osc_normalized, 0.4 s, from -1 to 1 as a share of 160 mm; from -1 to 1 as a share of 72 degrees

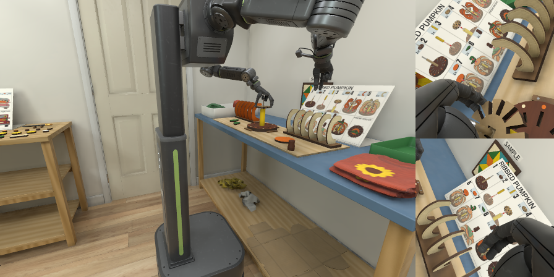R 487 -213 1062, 0 0 -100, 86 52 0, 44, tips 13 11 104, 20 68 105, 5 68 106, -9 34 55, -18 33 50. L 479 138 950, 0 1 -100, -86 50 0, 76, tips 13 6 104, 20 -83 105, 5 -83 105, -9 -36 47, -19 -35 43. Base. Camera -237 -845 1088, 33 90 -28, 94 -35 -1

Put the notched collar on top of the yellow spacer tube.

[0.000, 0.000, 0.000, 0.000, 0.000, 0.000, -0.10, 0.000, 0.000, 0.000, 0.000, 0.000, 0.000, 0.000, 0.000, 0.000, 0.000, 0.000, 0.000, 0.000, 0.000, 0.000, -0.004, -0.003, -0.021, 0.000, 0.000, 0.000, -0.98, 0.001, 0.114, -0.013, 0.009, -0.080, -0.008, -0.002, -0.064, -0.001, 0.000, 0.000, 0.000, 0.000, 0.000, 0.000, 0.000, 0.000, 0.000]
